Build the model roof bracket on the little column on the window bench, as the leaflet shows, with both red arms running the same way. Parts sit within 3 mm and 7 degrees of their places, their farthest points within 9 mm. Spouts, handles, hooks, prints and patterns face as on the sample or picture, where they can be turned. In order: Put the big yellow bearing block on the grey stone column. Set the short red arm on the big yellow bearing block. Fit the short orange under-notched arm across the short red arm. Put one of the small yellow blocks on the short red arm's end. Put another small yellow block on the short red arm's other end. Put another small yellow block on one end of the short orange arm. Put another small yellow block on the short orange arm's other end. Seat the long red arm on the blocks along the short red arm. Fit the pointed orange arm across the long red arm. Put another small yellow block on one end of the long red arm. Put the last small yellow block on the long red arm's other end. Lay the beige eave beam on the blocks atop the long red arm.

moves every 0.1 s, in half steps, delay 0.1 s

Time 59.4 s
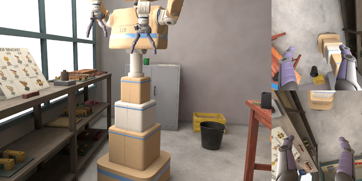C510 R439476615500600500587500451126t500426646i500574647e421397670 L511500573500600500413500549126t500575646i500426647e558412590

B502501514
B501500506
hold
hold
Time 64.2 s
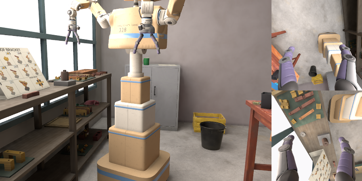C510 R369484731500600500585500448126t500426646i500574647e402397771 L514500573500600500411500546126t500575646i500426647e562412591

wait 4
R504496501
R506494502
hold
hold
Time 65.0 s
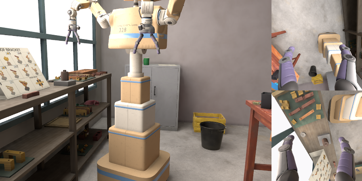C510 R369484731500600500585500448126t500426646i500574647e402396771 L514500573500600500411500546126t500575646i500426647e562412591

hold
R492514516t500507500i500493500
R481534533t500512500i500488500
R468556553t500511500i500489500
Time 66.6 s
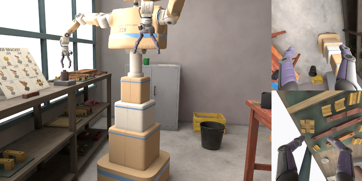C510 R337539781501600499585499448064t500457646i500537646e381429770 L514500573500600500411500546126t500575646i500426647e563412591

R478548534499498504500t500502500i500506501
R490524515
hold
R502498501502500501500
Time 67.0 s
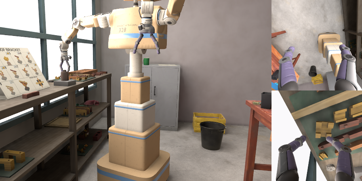C510 R333548787500600499586500449060t500461646i500537647e376442765 L514500573500600500411500546126t500575646i500426647e563412591

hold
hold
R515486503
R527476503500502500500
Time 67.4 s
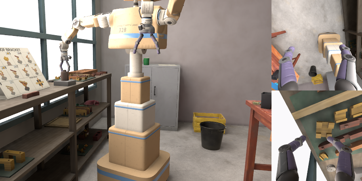C510 R333548787500600500586500449062t500460646i500538647e376442764 L514500573500600500411500546126t500575646i500426647e563412591

R534488506
R538508503
R527512503
hold
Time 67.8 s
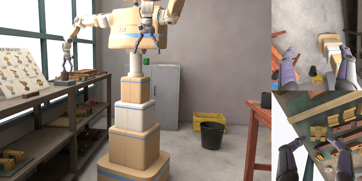C510 R340547788500600500585500448062t500460646i500538647e379437768 L515500573500600500411500546126t500575646i500426647e563412591

hold
hold
R504508501
R503518499
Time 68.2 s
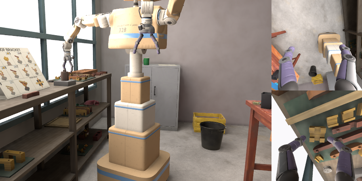C510 R340548788500600500585500448062t500460646i500539647e379437769 L514500573500600500411500546126t500575646i500426647e562412591

R501522498
R496516502502500501500e481516478
R491514503502500504500e471518457
R503518499502500501500e470530454
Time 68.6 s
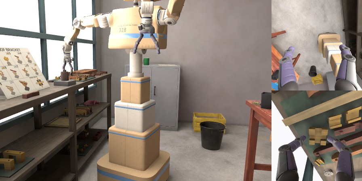C510 R339552788499600500585501448062t500460646i500539647e377441766 L514500573500600500411500546126t500575646i500426647e563412591

R511522498498500499500e480542461
R512518496e488540478
R510508499e497522491
Re498508499
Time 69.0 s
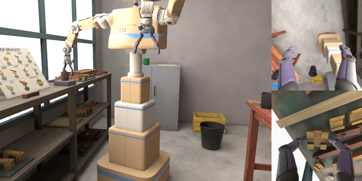C510 R340557788500600500585500448062t500460646i500539647e373448758 L514500573500600500411500546126t500575646i500426647e563412591

R504498498498500499500
R501496498
hold
hold
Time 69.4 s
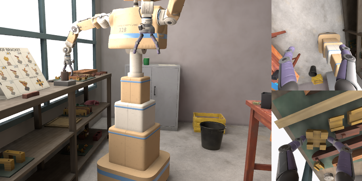C510 R340557788501600500585499448062t500460646i500539647e373450758 L514500573500600500411500546126t500575646i500426647e563412591

Rt500508500i500492500
Rt500505499i500493499
Rt500501500i500499500
Rt500503500i500496500
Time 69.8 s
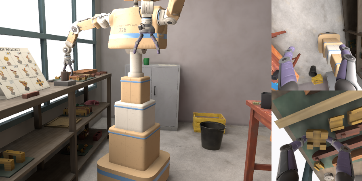C510 R340557788501600500585499448053t500465646i500534647e373450758 L514500573500600500411500546126t500575646i500426647e563412591

Rt500517496i500477494
Rt500529491i500459485
R500490500501500503500t500534487i500453477
R503472499
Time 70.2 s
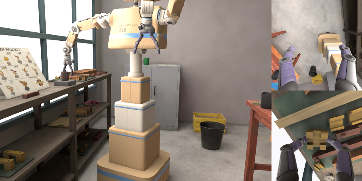C510 R340557788500600500585500448048t500468645i500532646e373450758 L514500573500600500411500546126t500575646i500426647e563412591

R508454491500500500500t500534487i500452477
R518440462499498497500
R521434430499494497500
R525442399501490498500
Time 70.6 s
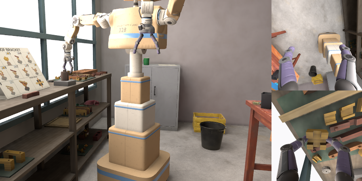C510 R342546780500600499586500449047t500468645i500532646e377431764 L515500573500600500411500546126t500575646i500426647e563412591

R529458383501490498500
R531468375500490500500
R534472374498490499500
R534472374498488499500
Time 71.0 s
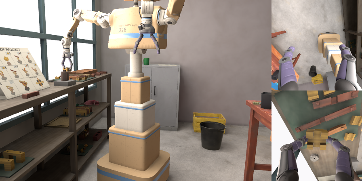C510 R347540758500600500589501455047t500468645i500532646e378422764 L514500573500600500411500546126t500575646i500426647e562412591

R534472374498490499500
R532472373498490499500
R532472373498490499500
R532472373498490499500
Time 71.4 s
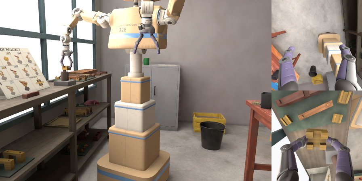C510 R353534732500600500593500462047t500468645i500532646e377422761 L514500573500600500411500546126t500575646i500426647e563412591

R534472371500490500500
R533472376500490500500
R531474382498490499500
R527480408498492499500e473586439
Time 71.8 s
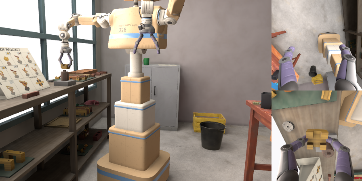C510 R361529702500600499595499470047t500468645i500532646e369440751 L514500573500600500411500546126t500575646i500426647e563412591

R518486447e483544453
R511488469500496500500e488504464 Le494500501
R508492477e488492471
R507490474500498500500e489494466
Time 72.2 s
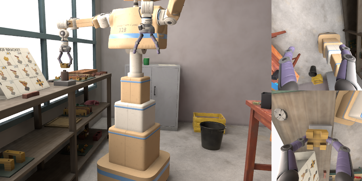C510 R363527694501600499596499472047t500468645i500532646e367445745 L514500573500600500411500546126t500575646i500426647e563411591

R507490474500498500500e490498467
R509492475e492500471
R509492475500498500500e492496471
R509494475e491494466
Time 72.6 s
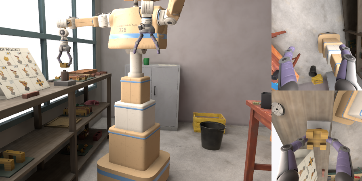C510 R364526688501600499596499473047t500468645i500532646e365444740 L514500573500600500411500546126t500575646i500426647e563411592

R510500466499496502500e491496458
R512506463499496502500e492500454
R510504473
hold
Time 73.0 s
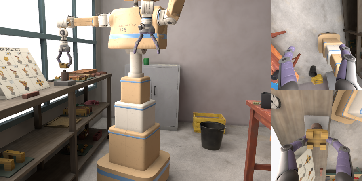C510 R366527681500600500597499476047t500468645i500532646e364443733 L514500573500600500411500546126t500575646i500426647e563411592

hold
hold
hold
hold
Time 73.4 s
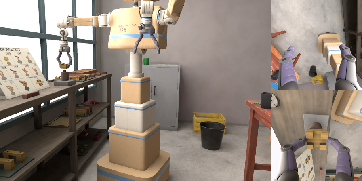C510 R366527681500600499597499476047t500468645i500532646e364443732 L514500573500600500411500546126t500575646i500426647e563411592

R501500503500498500500
R498504506
R498506506500498500500
R501506503
R502504501e499494494
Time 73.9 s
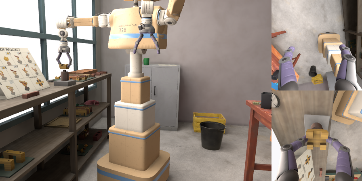C510 R365528682501600499597499477047t500468645i500532646e364443732 L514500573500600500411500546126t500575646i500426647e563411592

R502502501
R503500499
R503502502
R503502502
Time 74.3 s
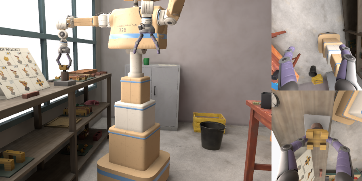C510 R365530682501600499597499477047t500468645i500532646e364443732 L514500573500600500411500546126t500575646i500426647e563411592

R503504502
R502506501
R502510501
R502512501
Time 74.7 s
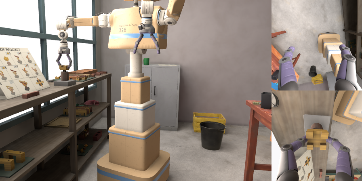C510 R365531682500600499597499477047t500468645i500532646e364443732 L515500573500600500411500546126t500575646i500426647e563411592

R503514502
R503516502
R503518502
R503518502
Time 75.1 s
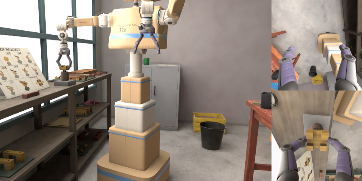C510 R365532682500600499597499477047t500468645i500532646e364443731 L515500573500600500411500546126t500575646i500426647e562411592

R501516503
R502506501t500529488i500458478
R501508503t500510498i500480492
R501512503t500504501i500488497
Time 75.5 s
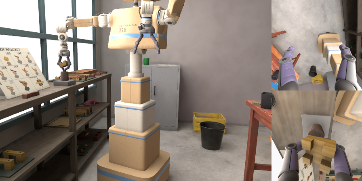C510 R365535681501600499597499477004t500489639i500510640e364444731 L515500573500600500411500546126t500575646i500426647e563411592

R501516503t500498503i500497500
R501520503t500492504i500506503
R499498502t500486506i500514505
hold
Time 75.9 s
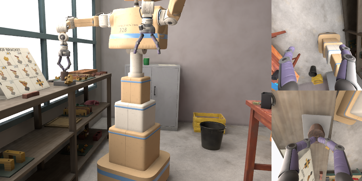C510 R365535681500600499597500477004t500490639i500511641e364445730 L515500573500600500411500546126t500575646i500426647e562412592

R502500501
Rt500494501i500507501
hold
Ri500503500
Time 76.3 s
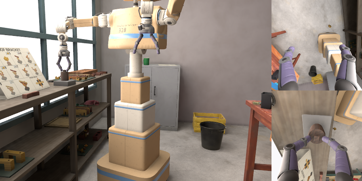C510 R365536681501600499597499477032t500475646i500524646e364445731 L514500573500600500411500546126t500575646i500426647e563411592

Rt500498500i500502500
R502496501
R503494502
Ri500501500
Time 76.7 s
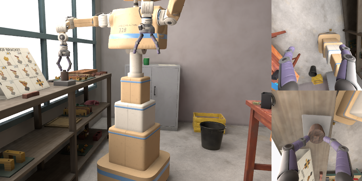C510 R365535681501600499597499477039t500472646i500527646e364445731 L514500573500600500411500546126t500575646i500426647e563411592

hold
hold
hold
hold
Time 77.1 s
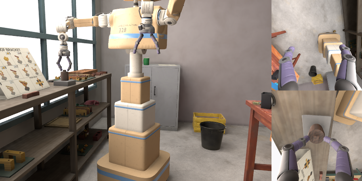C510 R365535682501600499597499477040t500471646i500528646e364444731 L514500573500600500411500546126t500575646i500426647e563411592

hold
hold
hold
hold
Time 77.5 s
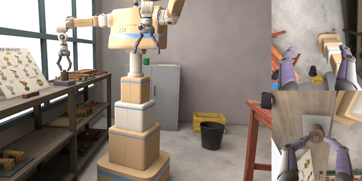C510 R365535682501600499597499477040t500471646i500528646e364444731 L514500573500600500411500546126t500575646i500426647e563411592

hold
R503482499t500494500i500506500
R503466499t500485500i500515500
R503454502
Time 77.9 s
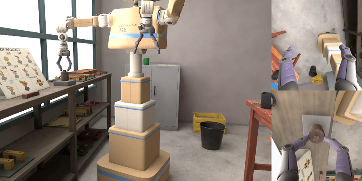C510 R365534682501600499597499477042t500470646i500529646e364444731 L514500573500600500411500546126t500575646i500426647e563411592

R502450504
R503454502502500501500e498478496
R504464501e500476493
R503478499
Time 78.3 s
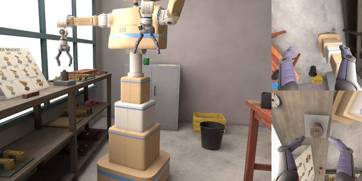C510 R365525682500600499597499477069t500457646i500542646e364441732 L514500573500600500411500546126t500575646i500426647e563411592

R502490501
hold
hold
B500501500
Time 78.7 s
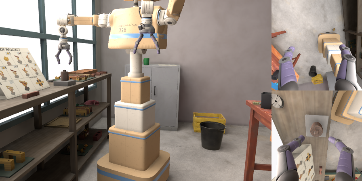C510 R365522682500600500597500477069t500457646i500543646e364439732 L514500573500600500411500546126t500575646i500426647e563411592

B500509500
R504496501 B500524500
B500540500
B500550500
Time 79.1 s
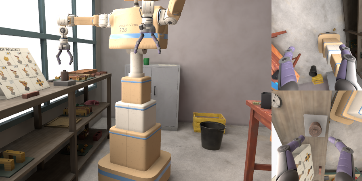C510 R368523680501600500597499477069t500457646i500543646e368439730 L517500572501600500411501546126t500575646i500426647e567411590

B500554500
B500551499
B500540499
B500524500
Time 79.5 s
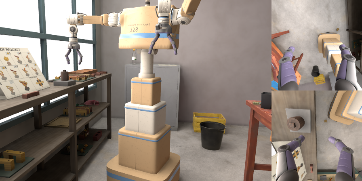C510 R389522669500600500597500477069t500457646i500543646e386439720 L538501561500600500411499546126t500575646i500426647e585411580

B502510502
B508507505
B517513509
B526521513
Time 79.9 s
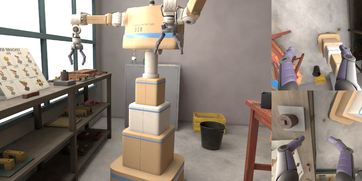C510 R393523666500600500597500477069t500457646i500543646e392439716 L543500558500600500411500546126t500575646i500426647e591411576

B533526517
B537529520
B538530520
B537529519
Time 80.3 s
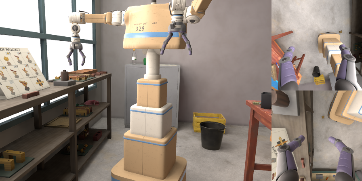C510 R398522642500600500598500482069t500457646i500543646e394439692 L553501542500600501409500541126t500575646i500426647e599412563

B531524516
B524518513
B514511508
hold
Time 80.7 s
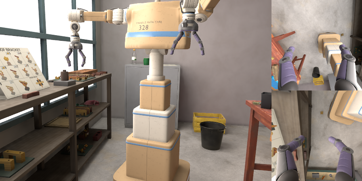C510 R403522618500600500599500487069t500457646i500543646e397439669 L563500526500600500407500537126t500575646i500426647e610411549

hold
hold
hold
hold
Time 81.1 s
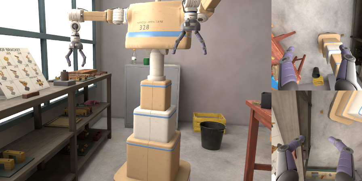C510 R403522618500600500599500487069t500457646i500543646e397439668 L563500526500600500407500536126t500575646i500426647e610411549

hold
hold
hold
hold
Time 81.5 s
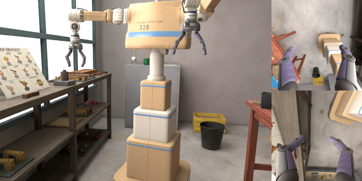C510 R403522618500600500599500487069t500457646i500543646e397439668 L563500526500600500407500536126t500575646i500426647e609411549

hold
R510518507
R519542515e498508499
R528568523e499514497
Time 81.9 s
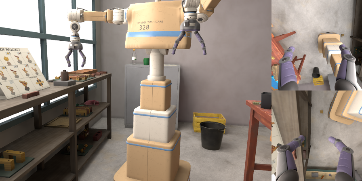C510 R404524618500600500599500487069t500457646i500543646e397439668 L563500526500600500407500536126t500575646i500426647e609411549

R534588529
R540602533
R544608536
R544608536
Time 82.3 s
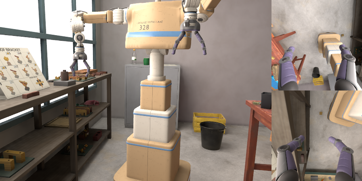C510 R410542623500600500599500487069t500457646i500543646e397444667 L563500526500600500407500536126t500575646i500426647e609411549

R544610536
R542608534
R544612536
R544610536
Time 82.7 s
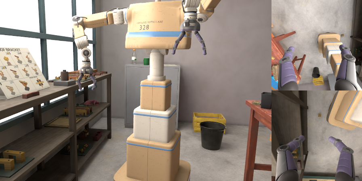C510 R419565630500600501599500487069t500457646i500543646e399455662 L563500526500600500407500536126t500575646i500426647e609411549

R543610537
R539604535
R537596531e538572475
R531572522
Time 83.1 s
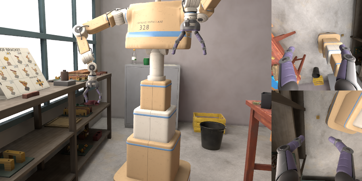C510 R427589638500600501599500487069t500457646i500543646e404471657 L563500526500600500407500536126t500575646i500426647e609411549

R521550516
R512526510
hold
hold
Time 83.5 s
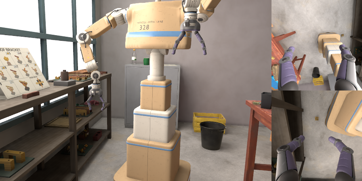C510 R431601641500600500599500487069t500457646i500543646e410480655 L563500526500600500407500536126t500575646i500426647e609411549

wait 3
R498498499
hold
hold
R501496503
